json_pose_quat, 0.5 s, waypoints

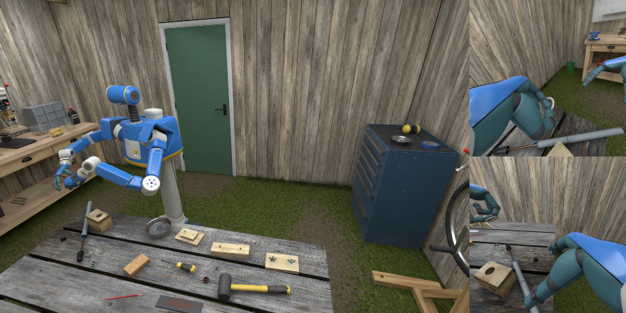R 489 -198 249, -3 64 -77, 100 4 -1, 96, tips 15 -12 123, 21 106 124, 4 106 125. L 526 -8 302, -18 -51 -84, -94 34 0, 0, tips 17 -38 106, 19 -52 107, 7 -45 64. Base. Camera 988 1366 981, -77 -48 -43, -51 86 -4
{"right": {"position": [0.489, -0.198, 0.249], "rotation": [0.249, -0.651, -0.678, -0.234], "gripper": 0.096, "thumb": [0.015, -0.012, 0.123], "index": [0.021, 0.106, 0.124], "middle": [0.004, 0.106, 0.125]}, "left": {"position": [0.526, -0.008, 0.302], "rotation": [0.228, 0.550, -0.787, 0.162], "gripper": 0.000, "thumb": [0.017, -0.038, 0.106], "index": [0.019, -0.052, 0.107], "middle": [0.007, -0.045, 0.064]}, "base": [0.000, 0.000, 0.000]}

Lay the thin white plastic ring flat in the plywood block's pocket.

{"right": {"position": [0.495, -0.098, 0.174], "rotation": [0.249, -0.650, -0.679, -0.234]}, "left": {"position": [0.509, 0.088, 0.283], "rotation": [0.227, 0.542, -0.794, 0.154], "thumb": [0.018, -0.042, 0.104], "index": [0.019, -0.050, 0.106]}}
